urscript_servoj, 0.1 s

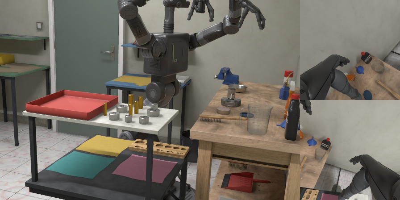R joints 1 132 37 89 -57 84 -157, 370 -344 719, 0 0 -100, 100 0 0, 96, tips 15 -12 123, 24 105 124, 6 106 125, -10 40 69, -21 39 63. L joints 114 1 -56 61 60 -112 50, 504 -10 680, 0 0 -100, -100 0 0, 96, tips 15 12 123, 21 -106 124, 4 -106 125, -13 -107 122, -28 -104 102. Torso joints 391. Base. Camera 1168 -1948 767, -54 81 -25, 83 56 3
servoj([0.0092, 2.2993, 0.6481, 1.5564, -1.0030, 1.4634, -2.7380]) # right
rq_move(0) # right
set_thumb([0.015, -0.012, 0.123]) # right
set_index([0.024, 0.105, 0.124]) # right
set_middle([0.006, 0.106, 0.125]) # right
set_ring([-0.010, 0.040, 0.069]) # right
set_little([-0.021, 0.039, 0.063]) # right
servoj([1.9891, 0.0233, -0.9699, 1.0729, 1.0544, -1.9558, 0.8768]) # left
rq_move(0) # left
set_thumb([0.015, 0.012, 0.123]) # left
set_index([0.021, -0.106, 0.124]) # left
set_middle([0.004, -0.106, 0.125]) # left
set_ring([-0.013, -0.107, 0.122]) # left
set_little([-0.028, -0.104, 0.102]) # left
set_torso([0.391])
set_base([0.000, 0.000, 0.0000])

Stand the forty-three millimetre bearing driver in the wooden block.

servoj([0.0190, 2.2883, 0.6350, 1.5704, -1.0164, 1.4618, -2.7238]) # right
rq_move(15) # right
set_thumb([0.015, -0.004, 0.124]) # right
set_index([0.024, 0.094, 0.125]) # right
set_middle([0.006, 0.098, 0.125]) # right
set_ring([-0.010, 0.040, 0.066]) # right
set_little([-0.021, 0.039, 0.060]) # right
set_base([0.000, 0.000, 0.0001])
